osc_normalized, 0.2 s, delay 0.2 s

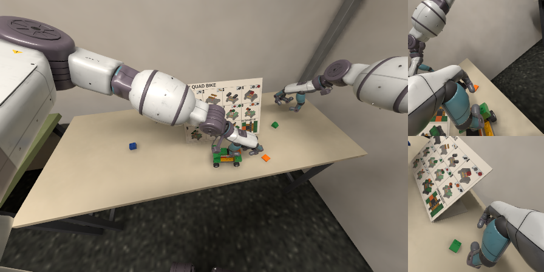R 859 -369 128, 1 -1 -100, 65 76 -1, 26, tips 24 26 133, 25 90 135, 9 54 92. L 557 -135 81, 4 -16 -99, -13 98 -17, 21, tips 23 -30 131, 25 -88 135, 9 -54 92. Base. Head 6 51. Camera 216 9 607, 63 7 -77, 11 -99 0

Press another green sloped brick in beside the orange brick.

[0.000, 0.000, 0.000, 0.000, 0.000, 0.000, 0.57, 0.000, 0.000, 0.000, 0.000, 0.000, 0.000, 0.000, 0.000, 0.000, -0.001, -0.002, 0.030, 0.000, 0.000, 0.000, 0.47, 0.000, 0.000, 0.000, 0.000, 0.000, 0.000, 0.000, 0.000, 0.000, 0.000, 0.000, 0.000, 0.000, 0.000]
